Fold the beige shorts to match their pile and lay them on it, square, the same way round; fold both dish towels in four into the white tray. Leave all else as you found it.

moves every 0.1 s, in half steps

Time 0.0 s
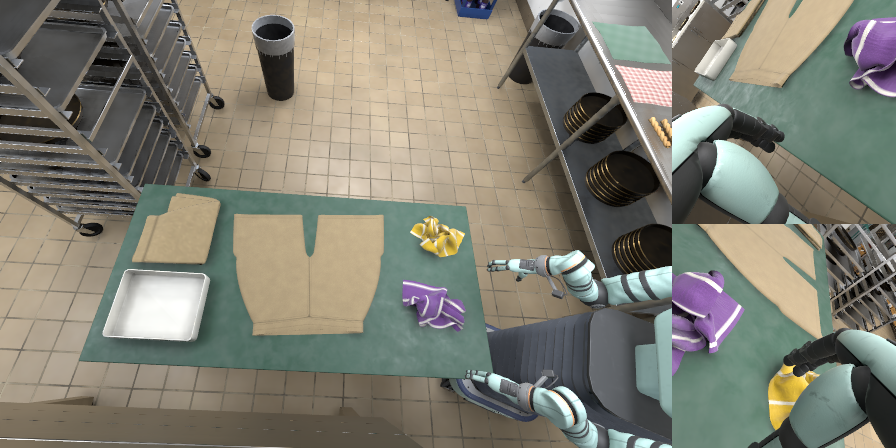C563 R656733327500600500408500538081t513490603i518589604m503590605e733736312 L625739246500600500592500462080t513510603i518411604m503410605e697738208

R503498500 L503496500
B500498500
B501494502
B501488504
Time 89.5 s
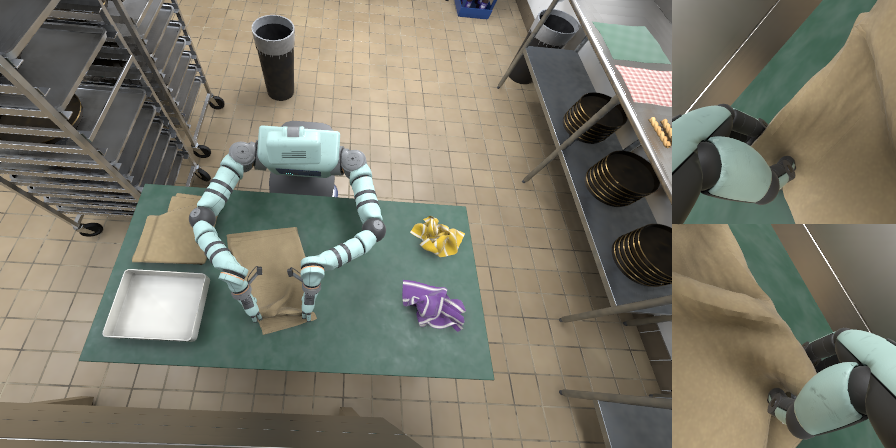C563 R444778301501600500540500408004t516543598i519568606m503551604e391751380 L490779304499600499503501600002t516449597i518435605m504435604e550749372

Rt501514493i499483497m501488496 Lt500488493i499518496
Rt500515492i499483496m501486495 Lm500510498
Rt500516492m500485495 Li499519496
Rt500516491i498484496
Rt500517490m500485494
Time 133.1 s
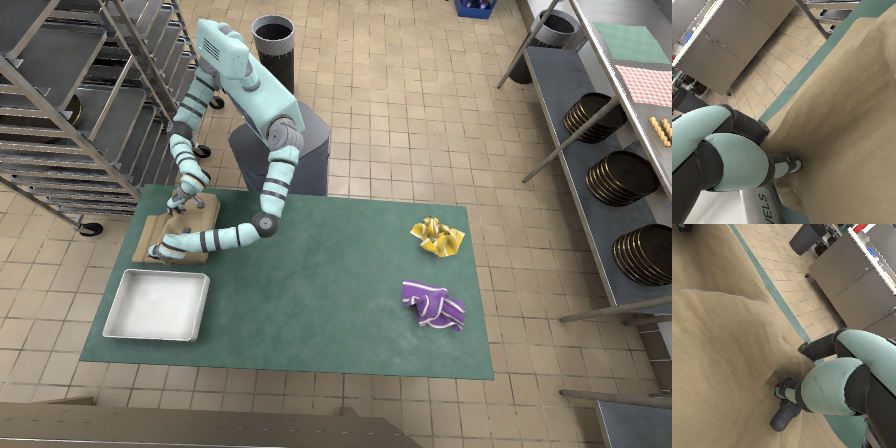C563 R363768394493600497404493472000t513553599i519564605m504529600e357739468 L358768347493600501599507491000t520450601i516435605m503441604e453731366

R492502501t499452506i499511500m499541507 L492500501t493545504i502490500m500484501
R492500501t500453505i499513500m499539503 L490500503t493545502i502487500m500483501
R492498501t500462499i500513499m500527499 L492496504t496539497m500489500
R492498501t501473495i499507499m501522498 L492494504t498518498i500496500m500496500
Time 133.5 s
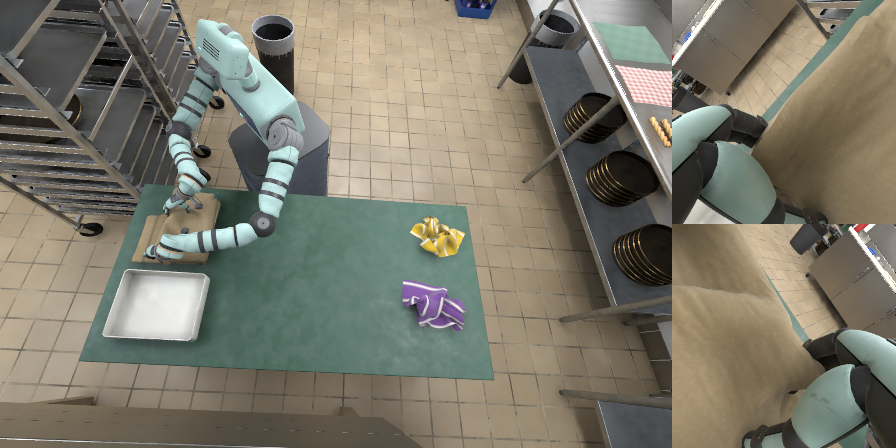C563 R361769393493600498404493472055t513507605i518577605m503571605e356738468 L356768347494600501599506492061t513497604i518424606m503424605e451731367

R492498501t500480495i500502500m501517499 L492496504t500505499
R493498500t500486496i500498500m501511499 L493496503t500497501
R494496501t500505502i500495501m500497501 L495496504
R493496503t500521503i500489501m500488501 L494496505
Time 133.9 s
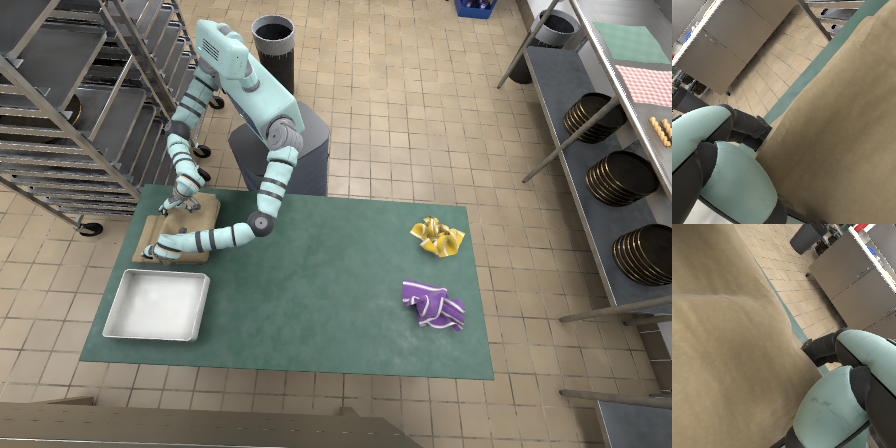C563 R359769392493600498404493472072t513494603i518576605m504581604e355737469 L355768347494600501599507492061t512498605i518424606m503424605e449730367

R493496503t501535501i500482500m500483500 L494496505
R493496503t500505501i500501500m500497501 L492496504
R494498501t500506500i500496499m500497500 L493498503
R494498501t500513497i500489497m500491499 L493498503
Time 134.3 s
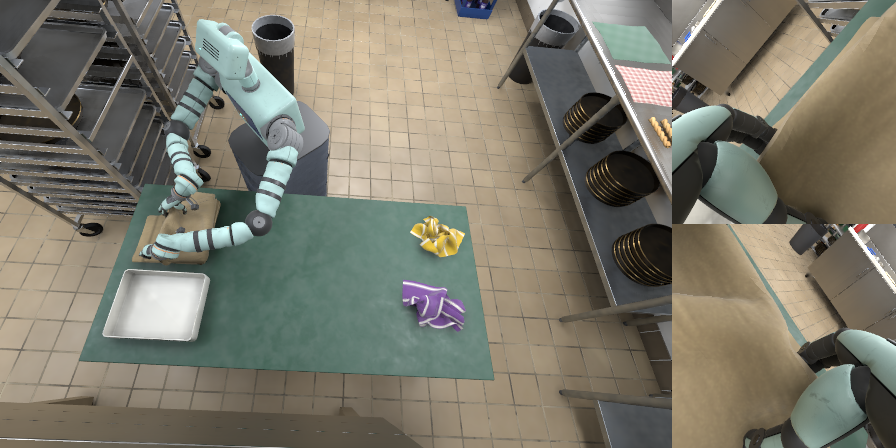C563 R358769392493600498404493472046t513512605i518568606m504572605e355737469 L353769348494600501599506492060t512497605i518424606m503424605e448730368

R494498501t499494500i500504500m499501500 L492496504
R492498501t500487499i500511500m499506500 L494496505
R493498503t500481500 L495496504
Rt500485499m500505500 L496496502
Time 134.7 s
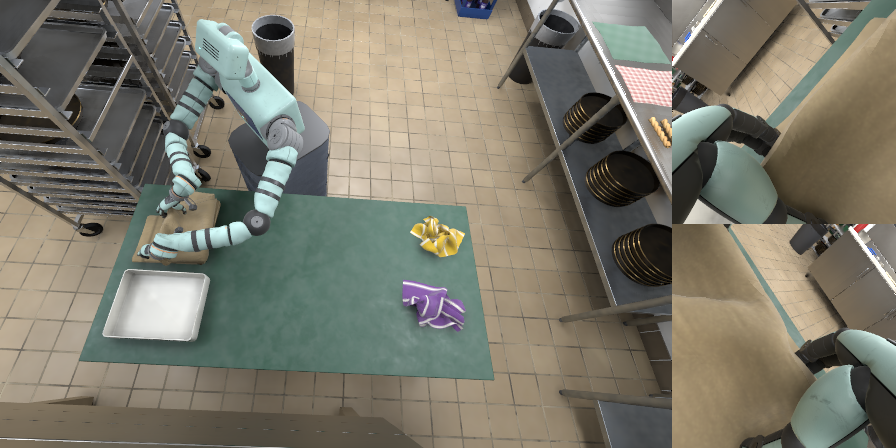C563 R356769392493600498404493472059t513503604i518575605m503575605e354736469 L351768348494600501599507492060t512497605i518424606m503424605e446730368

R500496503t500490499
R500496503
hold
R500490503t500499500e495490497 L502488504
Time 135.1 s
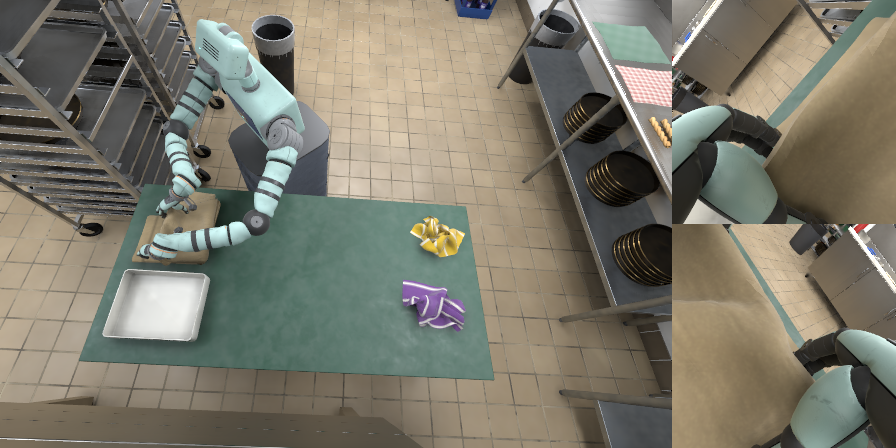C563 R356769392493600498404493472067t512496604i518576605m503575605e354736469 L351768348494600501599507492060t512497605i518424606m503424605e446730368

R500480503t500501500 L502480504
R501470506t500503500 L500470503
R501460506t500505501 L500460503
R500450503t500505501e497474490 L499450504
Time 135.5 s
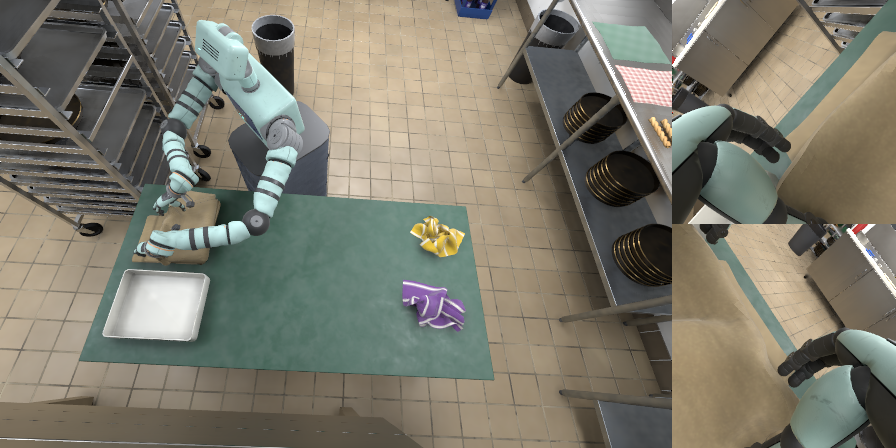C563 R356762392493600498404493472064t513499604i518576605m503575605e353734468 L351761348493600501599507492060t512497605i518424606m503424605e446728367

R502444504t500504501e488454489 L500444503
R502446504e484446491 L500444503
R502452504e486450492 L502452504
R499470504e493470495 L502470504
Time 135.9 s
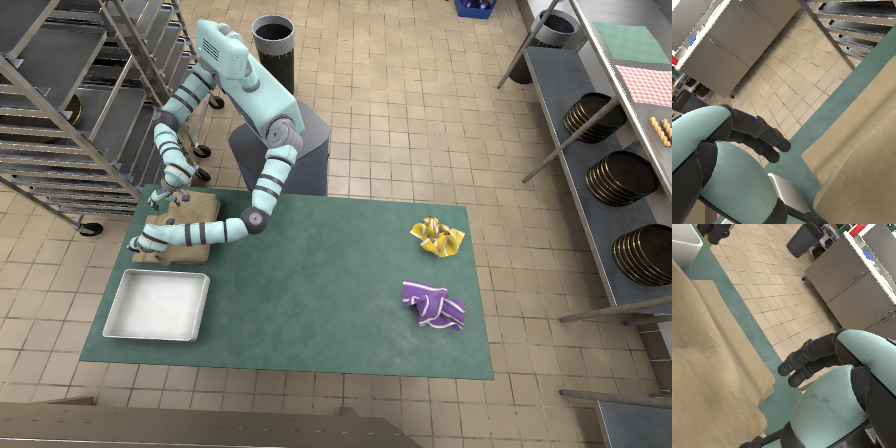C563 R356752392493600498404493472061t513502605i518576605m503575605e350724466 L351751348493600501599507492060t512497605i518424606m503424605e445722366

Re500490497
hold
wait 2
L500496503
R501496506
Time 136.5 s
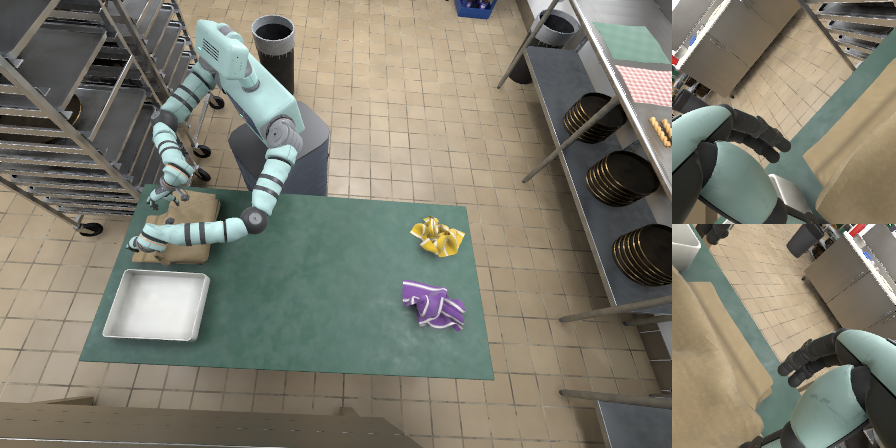C563 R356751392493600498404493472061t513502605i518576605m503575605e350722466 L351751348494600501599507492060t512497605i518424606m503424605e445722366

R500496507
hold
hold
hold
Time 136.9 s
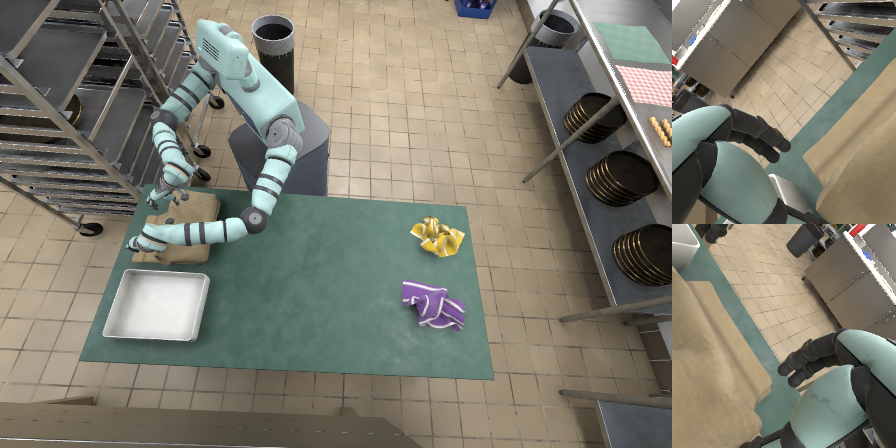C563 R356751392493600498404493472061t513502605i518576605m503575605e349722466 L351751348494600501599507492060t512497605i518424606m503424605e445722366

R496492509500494500500 L505490506
R491486516501488498500e475488514 L511484508498498499500
R490482517501484498500e467480518 L515480510
R487480518501482498500e470486521 L516480512500498497500
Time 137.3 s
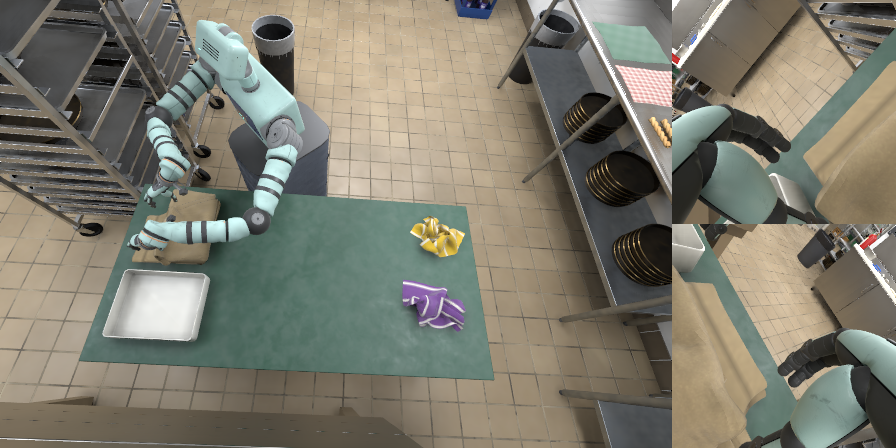C563 R354749394494600498407494463061t513502605i518576605m503575605e345720469 L354748349494600500600506493060t512497605i518424606m503424605e448721365

R484478518501480498500 L518478513
R483478520502478497500 L521476512500498497500
R482480522502476497500 L523478512
R481480523502476497500 L523476512500498497500
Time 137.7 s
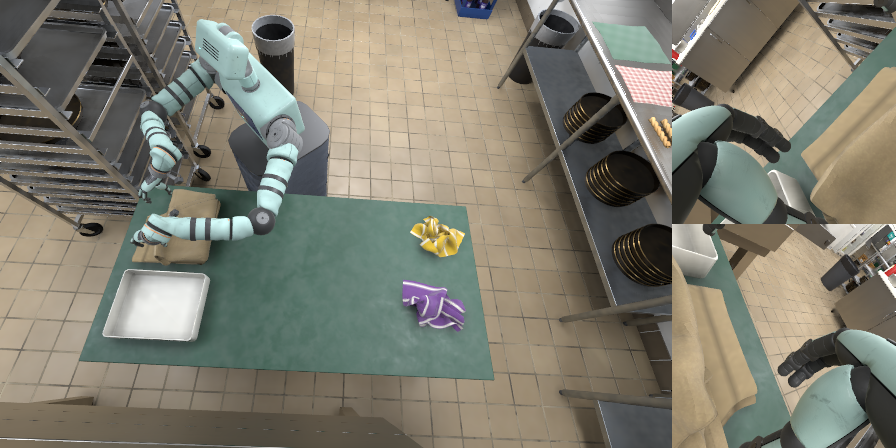C563 R350745398496600498415496447061t513502605i518576605m503575605e338720475 L358744351496600500600504494060t512497605i518424606m503424605e452718364

R480480525502474497500 L526476511501498496500
R480484525502472497500 L528478513501498496500
R480488525502472497500 L531482512501498496500
R478488524502472497500 L532484510500498497500
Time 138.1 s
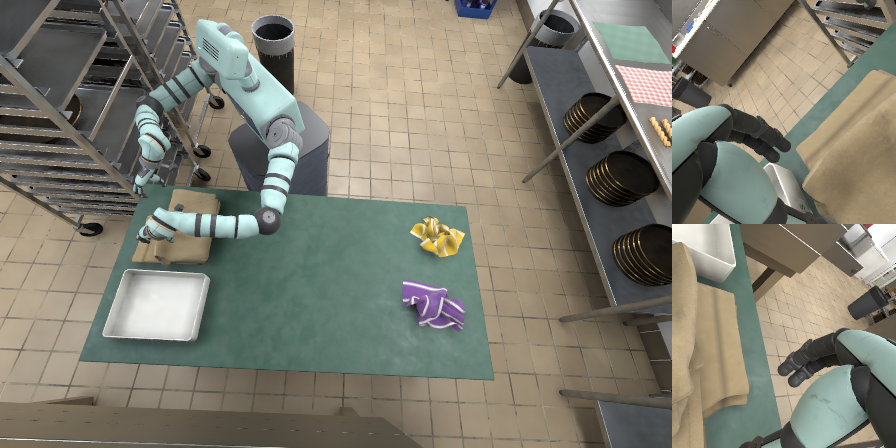C563 R345742403499600500428499431061t513502605i518576605m503575605e332722483 L365740353499600500600501496060t512497605i518424606m503424605e457715362

R478492524501470498500 L535488510500498497500
R480496525500468500500 L537490509500496497500
R481498526500468500500 L537490509
R480498528500468500500 L540492509500498500500
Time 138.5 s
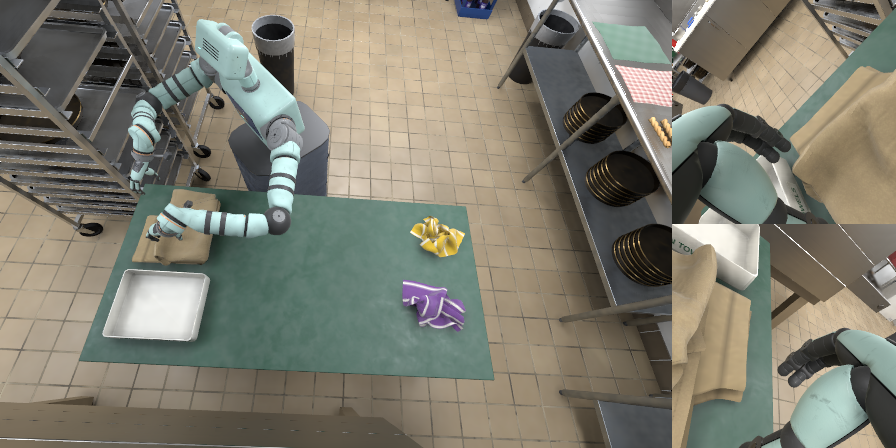C563 R341742408499600500447499415061t513502605i518576605m503575605e328725491 L373739355500600499600500498060t512497605i518424606m503424605e465713362

R479500527501468498500 L541492507500498500500
R480502525501468498500 L543492506501498498500
R480502525500468500500 L545494505501498498500
R480502525500468500500 L545494505500496500500
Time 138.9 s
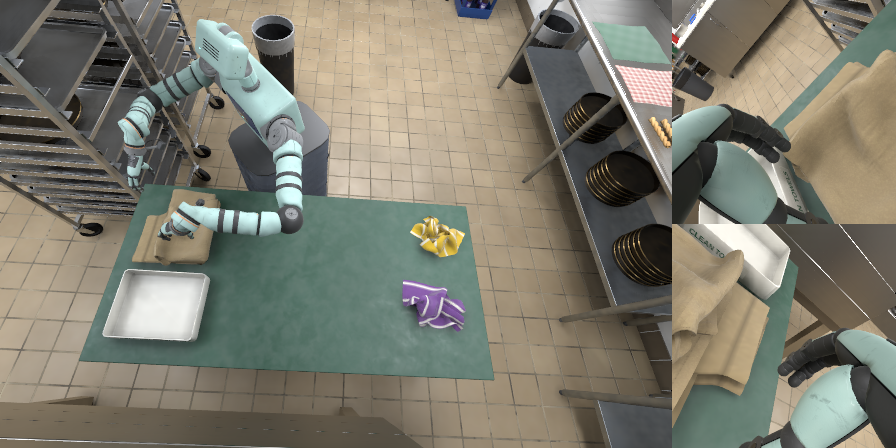C563 R336743413500600500470500405061t513502605i518576605m503575605e325729500 L383738355500600499600500500060t512497605i518424606m503424605e475710362

R483504524500468500500 L545494505
R484506523500470500500e499524522 L545494503500498500500
R485508521500470500500 L545494503501498498500
R485510521500472500500 L543494501501498498500
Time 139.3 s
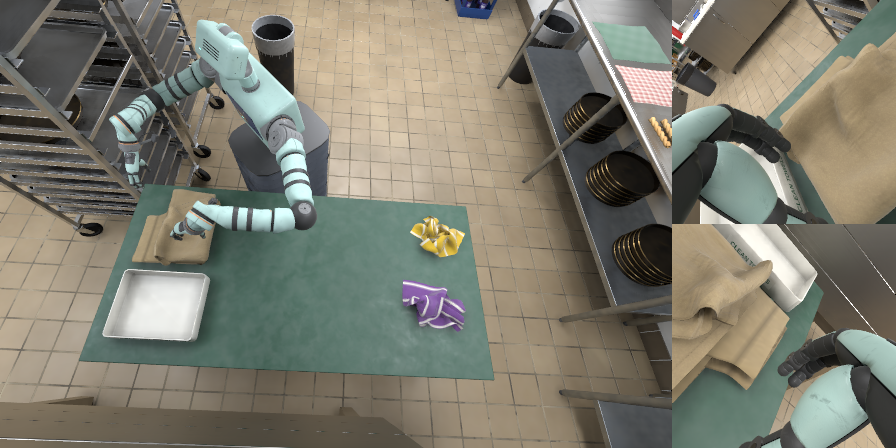C563 R332745417500600500493500400061t513502605i518576605m503575605e324733505 L392737356500600499600500502060t512497605i518424606m503424605e486707364

R485510521500474500500 L543494501500498500500
R486512520500474500500 L543496501500498500500
R488512516500476500500 L542496500500498500500
R488512516500478500500 L537496499
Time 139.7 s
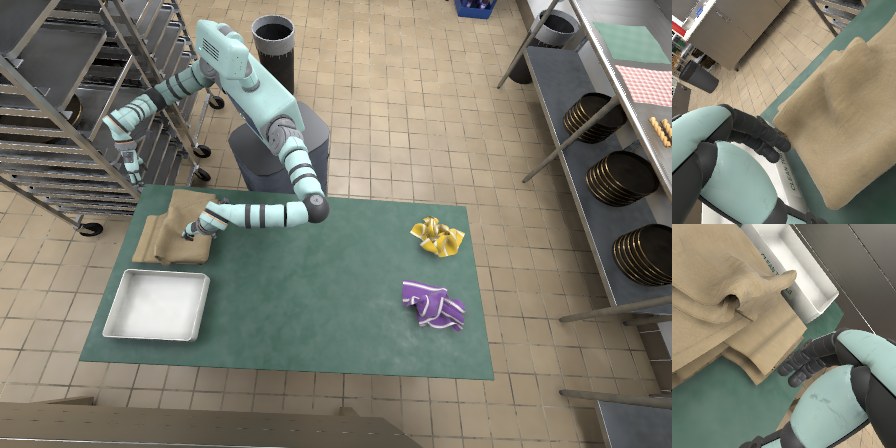C563 R329748421500600500512500401061t513502605i518576605m503575605e324736509 L401737355500600499600500504060t512497605i518424606m503424605e496701367

R491512516500480500500 L534496500501498498500
R492512514500482500500 L533498502501498498500
R491510513500484500500 L532496500500498500500
R492510511500486500500 L527496500
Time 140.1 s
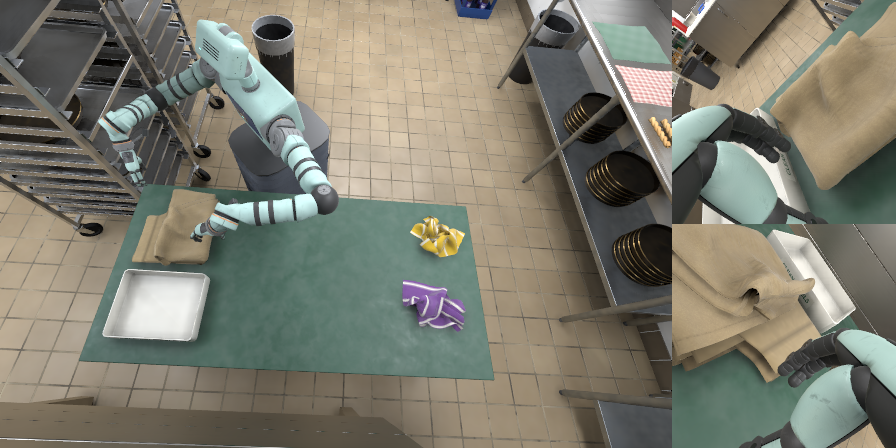C563 R327751423500600500525500403061t513502605i518576605m503575605e324737511 L408737355500600500600500505060t512497605i518424606m503424605e502694372

R497504508500492500500 L516496502
hold
R500498503
hold
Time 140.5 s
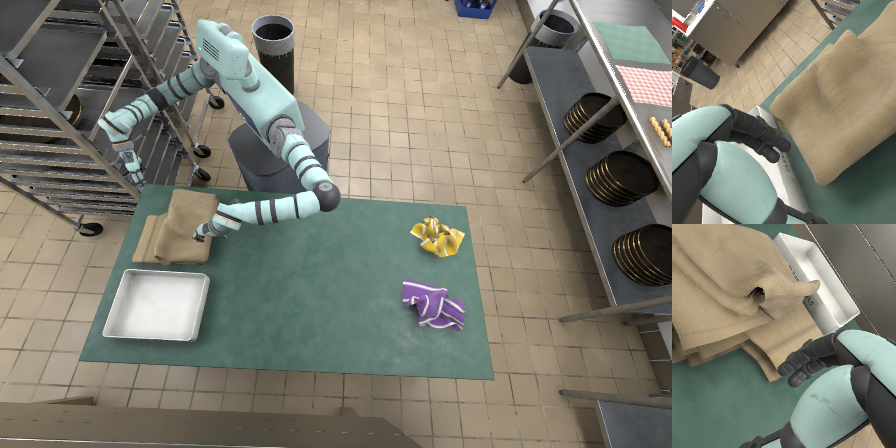C563 R327752424500600500527500404061t513502605i518576605m503575605e324738512 L409737355500600500600500505060t512497605i518424606m503424605e504692373

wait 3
L502498504
hold
L502496504
hold
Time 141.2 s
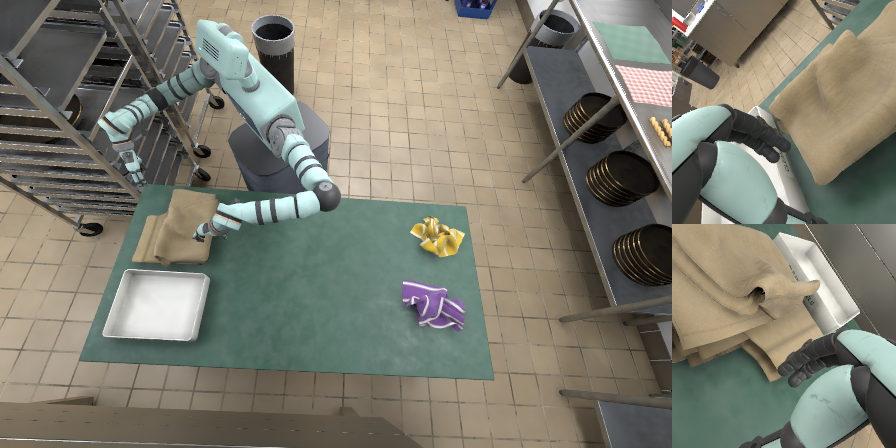C563 R327752424500600500527500404061t513502605i518576605m503575605e324738512 L410737355500600500600500505060t512497605i518424606m503424605e504692373

hold
R507498483500502497500t500503500i500494500m500495500 L487504511t500496500i500504500m500505500
R514500463502504494500 L472514519t500490500i500510500m500511500
R517502448503506490500t500504500i500494500m500495500 L459522523t500490500i500510500m500512500
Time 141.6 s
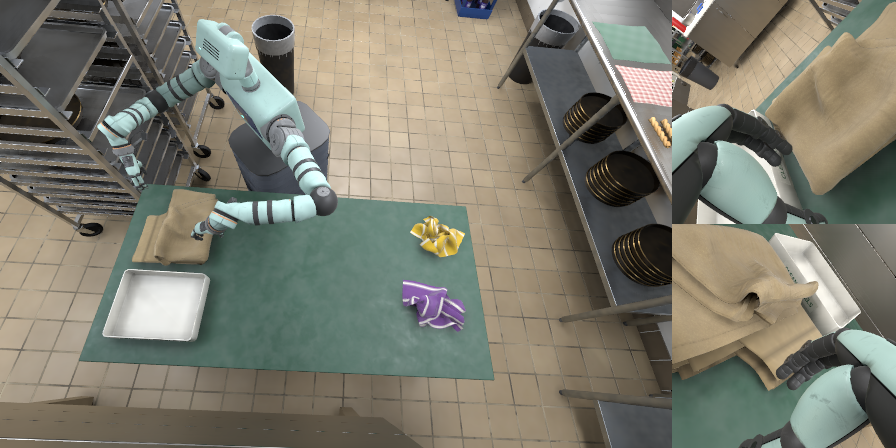C563 R329752418503600501525500403054t513505605i518571605m503571605e325737508 L405739357500600500600500505049t512492605i518430606m503431606e502696371

R520502438501506488500t500503500i500496500m500496500e509496470 L454526526t500490500i500510500m500511500e455548473
R524504431501508488500t500504500i500498500e527496431 L448528532t500492500i500505500m500506500e450548474
R526502425504510488500 L443530535t500497500i500505500
R527502424502510487500t500504500 L442530537t500497500m500501500
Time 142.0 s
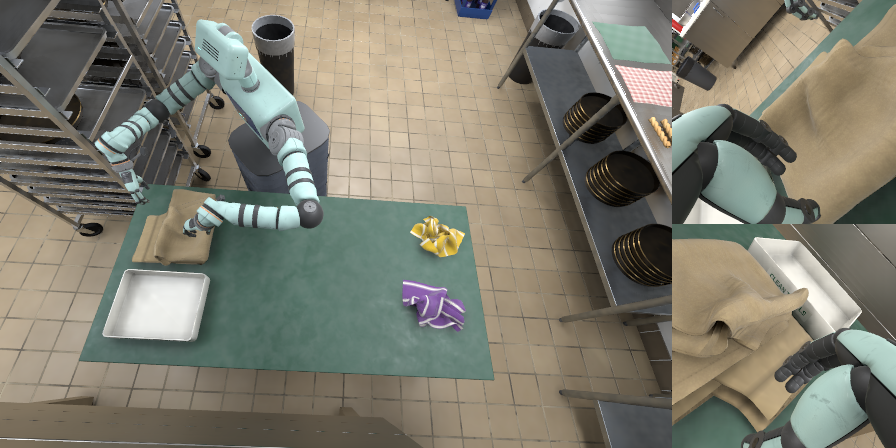C563 R334754402514599503519500402048t513508605i518568605m503568605e330735493 L393747364500600500600500505033t512484605i518438606m503439606e491706365

R528506427502508487500t500505500i500496500m500498500 L443532535t500498499i500504499m500502499
R525504430501508488500t500501500i500499500m500499500 L445528532t500498500i500501500m500501500
R522502435500508490500t500504500i500497500m500498500 L449526530500500500500
R518502447499508492500t500499500i500502500m500501500 L457522529i500499500
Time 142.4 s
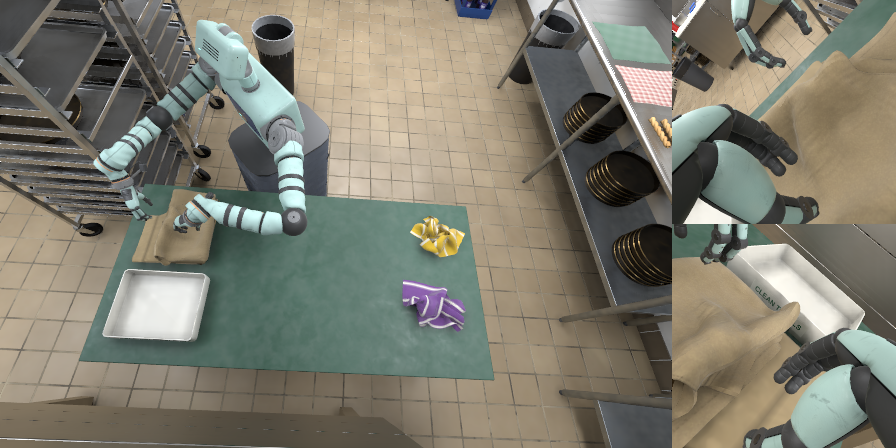C563 R340755386523597504514501401042t513512605i518566605m503567605e338730479 L381754370501600500600499505030t512482605i518440606m503440605e478715363

R516500457500506493500 L467516523
R511498478 L482506514
R505496496498502499500
hold
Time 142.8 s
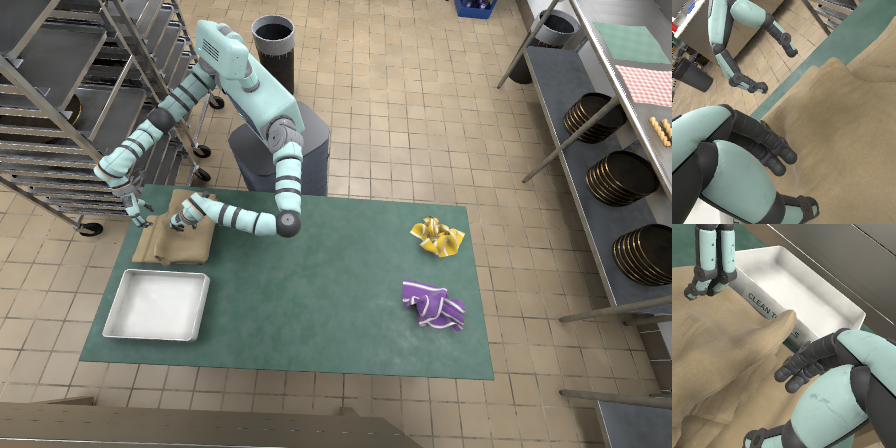C563 R342756382526597503511500401045t513511605i518568605m503568605e343727473 L378756372500600500600500505030t512482605i518439605m503440605e473719362

L500496503
hold
hold
L500498500
hold
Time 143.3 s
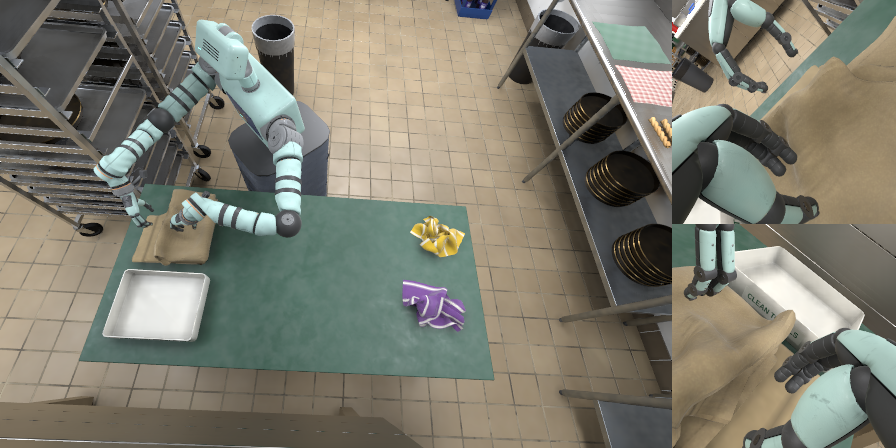C563 R341756382526597503511500401045t513510605i518568605m503568605e343727473 L378756372500600500600500505030t512482605i518439605m503440605e473719362

hold
hold
R507498497497500500500 L497500508
R515502489494500501500 L491502513
R520506485492500501500 L488506516
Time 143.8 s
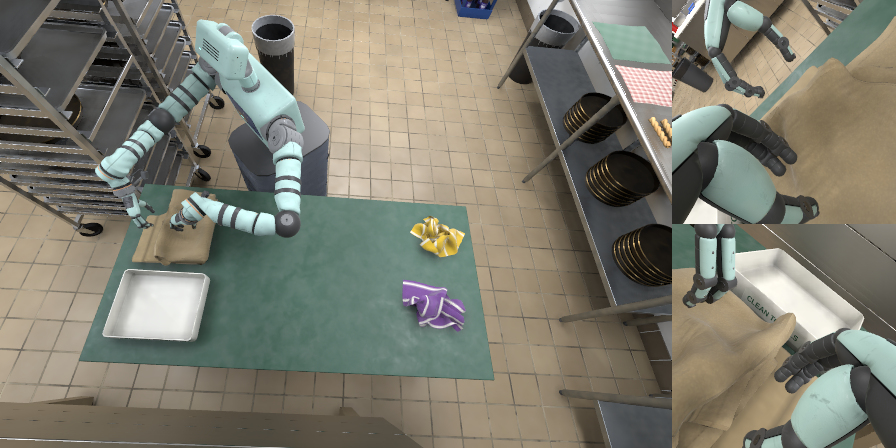C563 R343756380525597501511498401045t513510605i518568605m503568605e343728473 L377756373500600500600500505030t512482605i518439605m503440605e472719362

R522508483490500500500 L489508519500498500500
R520510485488502499500 L489512519
R522514486488502499500 L487514518
R521518491489500502500 L490516515
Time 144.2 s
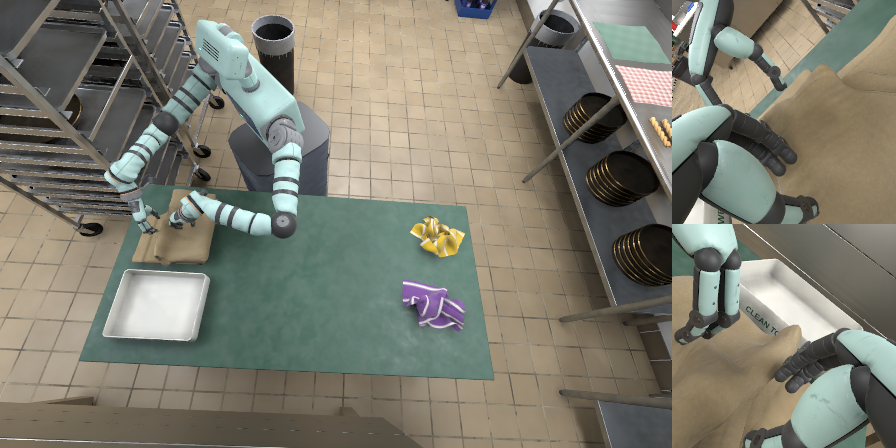C563 R347759376525596493510490401045t513510605i518568605m503568605e346731472 L374760376500600500600500506030t512482605i518439605m503440605e469722363

R517520497489500502500 L495518511
R513520499493500503500 L497522508
R512522501498500503500 L498522506
R509520504 L499518504
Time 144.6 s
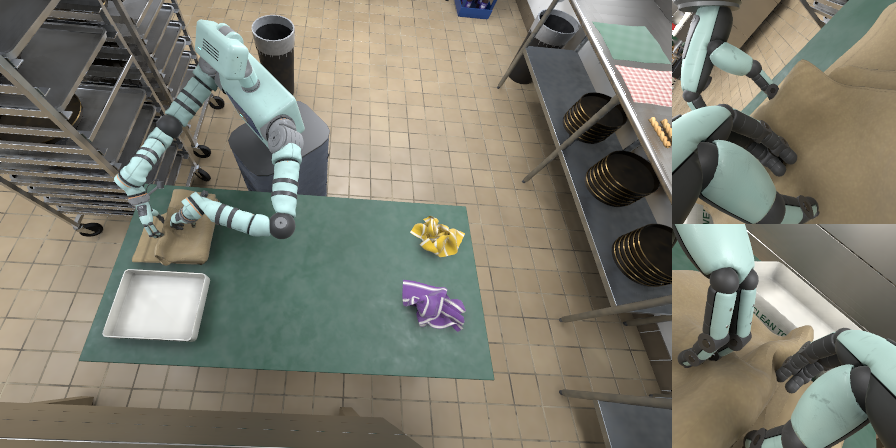C563 R350765374523597489511486402045t513510605i518568605m503568605e347736473 L373765377500600500600500506030t512482605i518439605m503440605e468725363

R508518506500500503500 L500514503
L500508503
R502500504
hold
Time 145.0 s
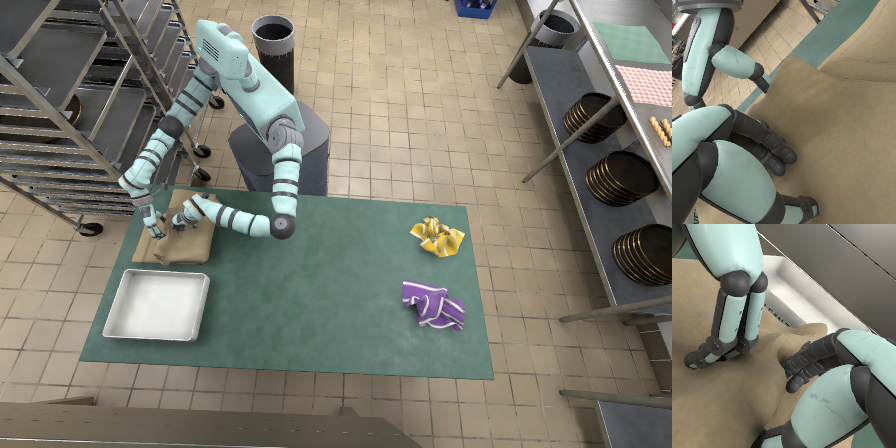C563 R351768375522597489511486402045t513510605i518568605m503568605e348738474 L373767378500600500600500506030t512482605i518439605m503440605e468727364

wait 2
R502498504 L500498503
R502502504 L500500503m501500500
R502504504 L500500503
R500502503 L500500503
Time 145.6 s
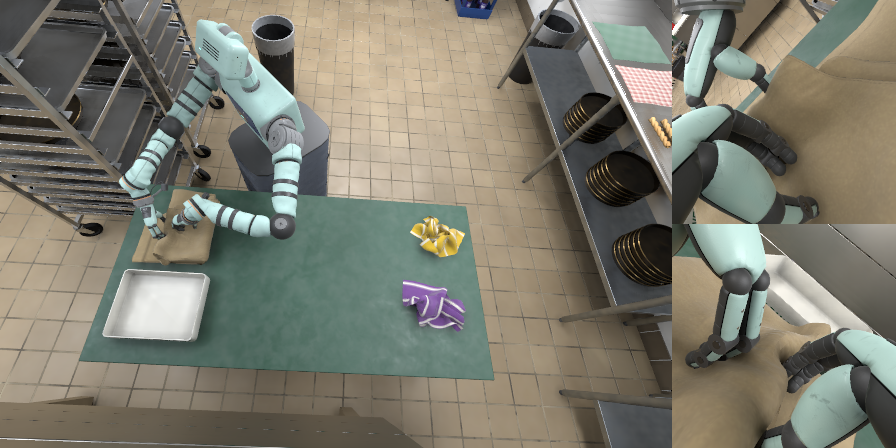C563 R351768375522597489511486402045t513510605i517568605m503568605e348738474 L373768378500600500600500506030t512482605i518439605m504440605e468727364

R500502503 L500500503
R502504504 L500500503m500499499
R502504504i501500501 L500500503i500501500
R500504503
